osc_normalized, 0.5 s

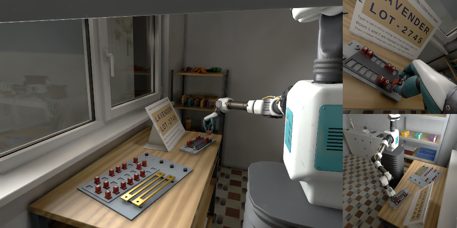R 403 -733 89, 0 1 -100, 95 -30 0, 5, tips 15 32 125, 16 59 126, 6 43 69, -10 41 62, -22 40 56. Base. Camera 217 627 544, 30 -92 -25, -95 -32 2

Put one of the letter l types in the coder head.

[-0.002, 0.003, -0.031, 0.000, 0.000, 0.000, 1.00, 0.000, 0.000, 0.000, 0.000, 0.000, 0.000, 0.000, 0.000, 0.000, 0.000, 0.000, 0.000, 0.000, 0.000, 0.000, 0.000, 0.000, 0.000]
